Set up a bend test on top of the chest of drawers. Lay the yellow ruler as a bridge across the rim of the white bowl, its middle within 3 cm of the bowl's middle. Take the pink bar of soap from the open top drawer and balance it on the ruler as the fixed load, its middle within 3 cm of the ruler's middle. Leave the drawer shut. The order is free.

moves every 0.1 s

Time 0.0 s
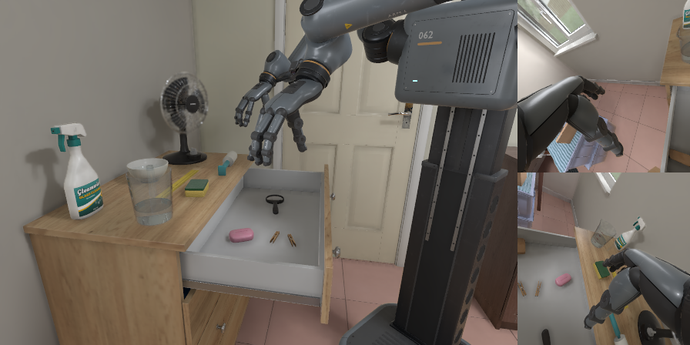C519 R498543517500600499420499441096t517487622i529606624m506607625r482607621e581439554 L509537392500600500581500559096t517513622i529394623m506393625r482393621e602463361

hold
Rm500498500
Rm500481499r501490501
Rm500456486r504458495
Ri500499500m500446464r505437468
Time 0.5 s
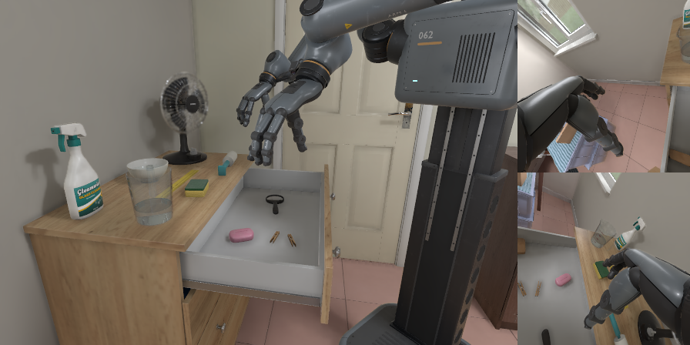C519 R498543517500600499420499441085t517487622i529606624m506572616r485576620e581439554 L509537392500600500581500559096t517513622i529394623m506393625r482393621e602463361

Rm500460458r503450449
Rm500483470r501479455
hold
Rm500499494r500500493
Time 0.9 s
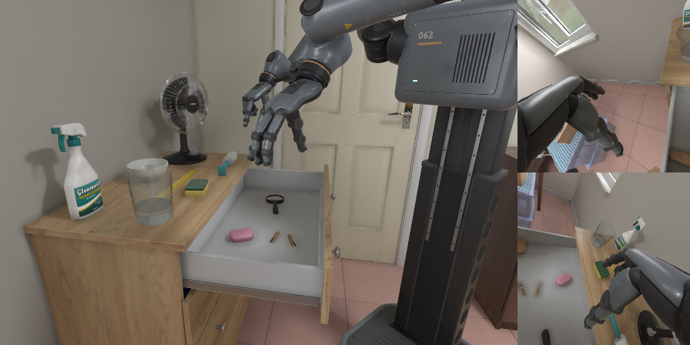C519 R498543517500600499420499441071t517487622i529605624m506544579r487540568e581439554 L509537392500600500581500559096t517513622i529394623m506393625r482393621e602463361

Ri500499501m500500496
R498502499t500506502i499489502m500500497r500500499
R494506497t500511502i498484500
R486512493500503500500t500512501i499487498 L500500500
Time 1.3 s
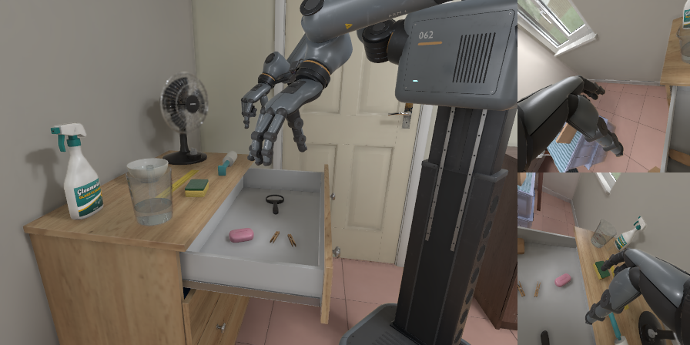C519 R496545516500600499419499441055t517495624i528591625m506544575r487540567e579440555 L509537392500600500581500559096t517513622i529394623m506393625r482393621e602463361

R477518489500506500500t500511499i499490492
R469521486500510500500t500510494i499489486
R462521485501515500500t500512486i499490487
R457516486501517501500t500511485i500497493
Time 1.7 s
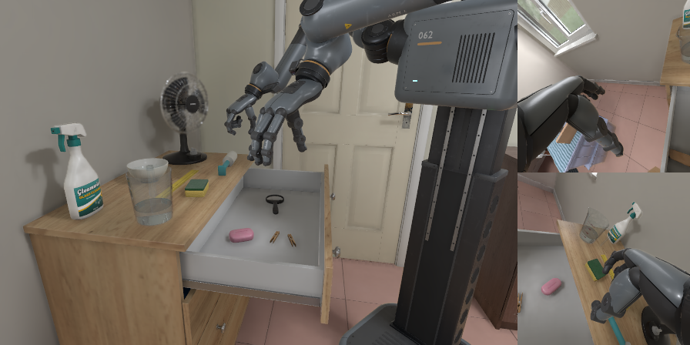C519 R481554510500600499410500456033t517511614i527577610m506544575r487540567e565447554 L509537392500600500581500559096t517513622i529394623m506393625r482393621e602463361

R454508488501518501500t500506494i500501500
R453497491501519501500t500504502i499494498m500500498r500500498
R454490494501519500500t500501498i500498499m500499500r500500499
R455481497501518500500t500503498i500498499m500500499
